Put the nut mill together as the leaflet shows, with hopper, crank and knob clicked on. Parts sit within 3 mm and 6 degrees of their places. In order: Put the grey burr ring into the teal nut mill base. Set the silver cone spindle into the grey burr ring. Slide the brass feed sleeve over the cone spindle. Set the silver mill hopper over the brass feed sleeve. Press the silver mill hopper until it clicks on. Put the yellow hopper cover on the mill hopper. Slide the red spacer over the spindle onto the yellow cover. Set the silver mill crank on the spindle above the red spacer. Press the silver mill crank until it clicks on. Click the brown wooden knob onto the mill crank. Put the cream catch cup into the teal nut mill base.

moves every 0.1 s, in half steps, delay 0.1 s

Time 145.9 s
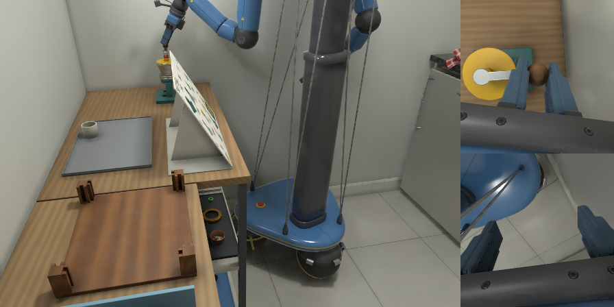C529 R608681679495600509520492598094e637565625 L426590654453588504508500600024e515577617

L502530479493496493500
L501536477493496490500
L501538477
hold
hold
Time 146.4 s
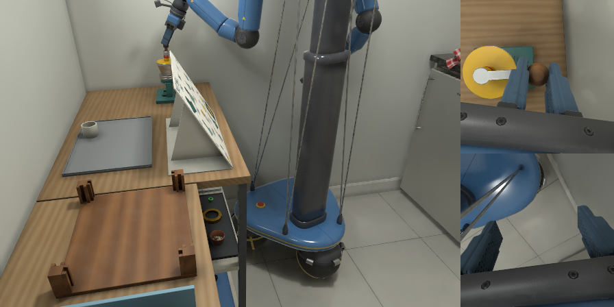C529 R608681679495599509520493598094e637565625 L427590653453588503508500600025e515577617

hold
L499532484
L498526489496498496500
L498518491497500497500
L497512494500500497500
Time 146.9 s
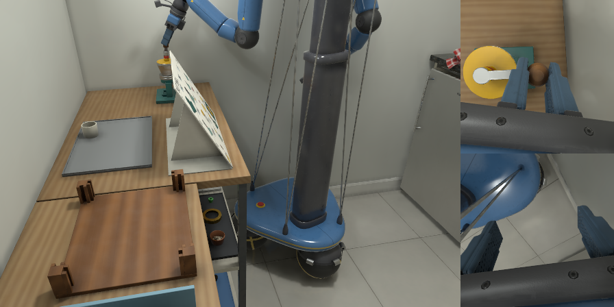C529 R608681679495600509520493598094e637565625 L427590653453588503508500600024e515577616

L496506498499500499500
L497502503500500500510
L499502501501500501506
hold
hold
